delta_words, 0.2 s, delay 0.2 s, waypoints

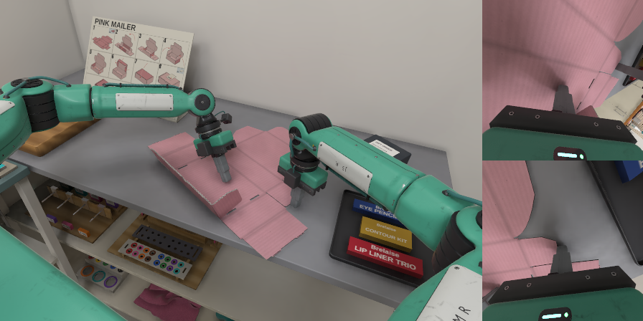R 163 561 564, 0 100 0, 65 0 -76, 0. L -17 557 646, 35 85 -39, 68 -52 -51, 0. Base. Camera 1423, 3 61 79, 100 -4 0

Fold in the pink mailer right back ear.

R left 3 up 21 away 4 tipaway 14 cw 1 tipleft 13 open 1 L left 1 down 9 near 2 tipleft 1 B500500500
